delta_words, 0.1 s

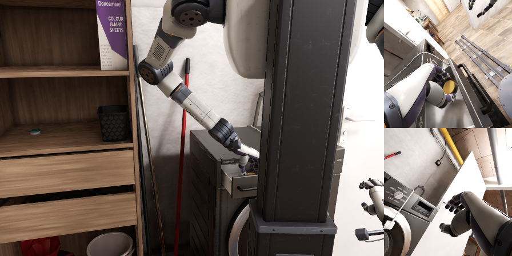R 548 440 814, 12 38 92, 5 -92 38, 40, tips 15 19 124, 21 74 125, 4 74 125, -13 74 122, -27 77 109. L 228 455 1002, 10 99 3, -97 10 -24, 31, tips 15 -24 124, 23 -71 125, 3 -70 125, -12 -64 122, -28 -66 109. Base. Camera 1263, 0 26 97, 100 0 0

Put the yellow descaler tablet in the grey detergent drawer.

R right 0 open 1t500500500i500500500m500500500r500500500l500500500 L down 25 tipaway 0 close 14t504468489i497521494m501511496r500500500l500500500 B500500500
